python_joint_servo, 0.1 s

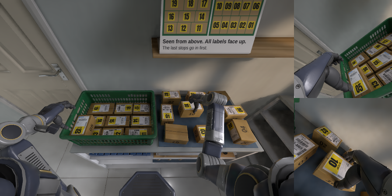R joints 24 24 -7 82 16 -71 -20, 561 -318 128, 0 0 -100, 100 5 0, 79, tips 16 1 125, 21 95 126, 4 95 125, -13 95 122, -27 92 108. L joints 92 17 -43 125 46 -92 -25, 383 380 280, 25 0 -97, -97 0 -25, 86, tips 15 3 125, 21 -98 125, 4 -97 125, -13 -98 122, -27 -97 106. Torso joints 652. Base. Head 0 50. Camera 111 0 749, 64 0 -77, 0 -100 0
right.servo_j([0.421, 0.424, -0.114, 1.437, 0.272, -1.244, -0.355])
right.gripper.move(0.079)
right.move_thumb(0.016, 0.001, 0.125)
right.move_index(0.021, 0.095, 0.126)
right.move_middle(0.004, 0.095, 0.125)
right.move_ring(-0.013, 0.095, 0.122)
right.move_little(-0.027, 0.092, 0.108)
left.servo_j([1.599, 0.297, -0.744, 2.189, 0.796, -1.605, -0.434])
left.gripper.move(0.086)
left.move_thumb(0.015, 0.003, 0.125)
left.move_index(0.021, -0.098, 0.125)
left.move_middle(0.004, -0.097, 0.125)
left.move_ring(-0.013, -0.098, 0.122)
left.move_little(-0.027, -0.097, 0.106)
torso.move(0.652)
base.move(0.000, 0.000, 0.000)
head.move(0.000, 0.871)

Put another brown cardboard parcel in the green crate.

right.servo_j([0.416, 0.491, -0.115, 1.525, 0.284, -1.397, -0.337])
right.gripper.move(0.065)
right.move_thumb(0.016, 0.028, 0.123)
right.move_index(0.021, 0.081, 0.127)
right.move_middle(0.004, 0.087, 0.125)
right.move_ring(-0.013, 0.092, 0.122)
left.servo_j([1.600, 0.296, -0.744, 2.189, 0.796, -1.605, -0.436])
left.gripper.move(0.085)
left.move_index(0.021, -0.097, 0.125)
left.move_ring(-0.013, -0.097, 0.121)
left.move_little(-0.028, -0.098, 0.105)
